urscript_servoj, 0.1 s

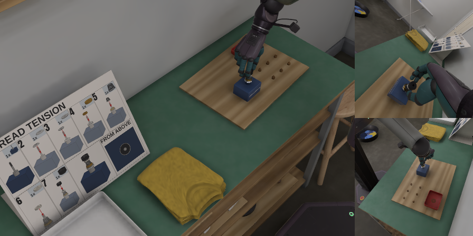R joints 27 63 27 81 14 52 -119, 549 19 113, 0 0 -100, -12 99 0, 30, tips 15 24 124, 24 69 125, 7 69 125, -10 40 66, -22 39 60. Torso joints 802. Base. Camera -57 991 1186, 45 -46 -76, -72 -69 0
servoj([0.4776, 1.1068, 0.4642, 1.4171, 0.2514, 0.9042, -2.0820])
rq_move(174)
set_thumb([0.015, 0.024, 0.124])
set_index([0.024, 0.069, 0.125])
set_middle([0.007, 0.069, 0.125])
set_ring([-0.010, 0.040, 0.066])
set_little([-0.022, 0.039, 0.060])
set_torso([0.802])
set_base([0.000, 0.000, 0.0000])

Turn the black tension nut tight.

servoj([0.4758, 1.1075, 0.4631, 1.4146, 0.2512, 0.9056, -2.0795])
rq_move(180)
set_thumb([0.015, 0.026, 0.124])
set_index([0.024, 0.067, 0.125])
set_middle([0.007, 0.066, 0.125])
set_ring([-0.010, 0.041, 0.066])
set_little([-0.021, 0.039, 0.059])
set_base([0.000, 0.000, 0.0003])
